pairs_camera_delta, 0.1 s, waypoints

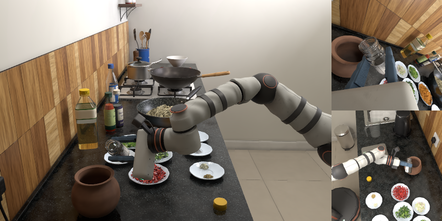R -139 88 857, -92 8 39, 8 -92 37, 42. Camera 550, 0 -94 -33

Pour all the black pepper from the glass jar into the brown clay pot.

position x=-29 y=-2 z=+3 rotation rx=+11.2 ry=-2.8 rz=-5.6 grip=-8
